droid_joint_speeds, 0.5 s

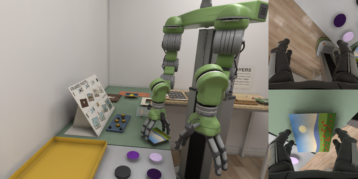R joints -44 -22 64 61 135 128 -4, 353 70 33, 0 0 -100, -100 -5 0, 123, tips 18 -70 146, 18 69 147, -18 69 147, -18 -69 147. L joints 31 -26 85 55 60 -148 130, 411 394 138, 0 0 -100, 17 -98 0, 126, tips 18 74 147, 18 -74 147, -18 -74 147, -18 74 147. Torso joints 727. Base. Camera 823 708 478, -44 -86 -26, -89 45 4

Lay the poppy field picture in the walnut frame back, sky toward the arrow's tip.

[0.00, 0.00, 0.00, 0.00, 0.00, 0.00, 0.00, 0.26, 0.000, 0.021, 0.004, 0.000, -0.027, 0.005, 0.000, -0.026, 0.005, 0.000, 0.026, 0.005, 0.00, 0.00, 0.00, 0.00, 0.00, 0.00, 0.00, 0.00, 0.000, 0.000, 0.000, 0.000, 0.000, 0.000, 0.000, 0.000, 0.000, 0.000, 0.000, 0.000, 0.000, 0.000, 0.000, 0.000]
